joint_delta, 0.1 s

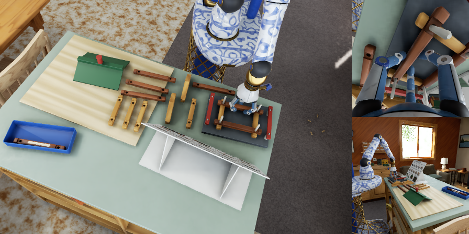R joints -22 31 -12 121 11 27 13, 451 78 42, 4 -1 -100, 98 -18 4, 33, tips 0 -19 150, 22 15 146, -23 15 146. Torso joints 572. Base. Camera 1100 -248 1022, -51 4 -86, -4 100 7

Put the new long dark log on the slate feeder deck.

R501500499497499502500504t500498499i503501500m497501500 B500500500
